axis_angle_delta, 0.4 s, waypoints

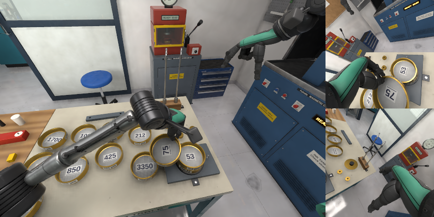R 514 -366 1108, -1 -1 -100, 87 48 -1, 96, tips 15 -12 123, 24 105 124, 6 106 125, -10 40 66, -21 39 60. L 396 -111 942, 0 -2 -100, -70 71 -2, 0, tips 15 -40 124, 24 -52 125, 7 -52 125, -10 -42 56, -22 -41 51. Base. Camera 132 -16 1322, 72 -15 -67, -18 -98 2

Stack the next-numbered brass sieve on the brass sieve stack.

right position: 0.0 -0.1 0.0; thumb: 0.0 0.0 0.0; index: 0.0 0.0 0.0; middle: -0.1 0.0 0.0; ring: 0.0 0.0 0.0; little: 0.0 -0.1 0.1
left position: 0.1 -9.0 -0.4; rotation: 0.19 0.98 0.00 0.5; thumb: 0.2 -1.7 -0.7; index: -0.2 0.7 -0.3; middle: -0.1 0.7 -0.4; ring: 0.0 0.0 0.0; little: 0.1 0.1 0.1
base: 0.0 0.0 0.0
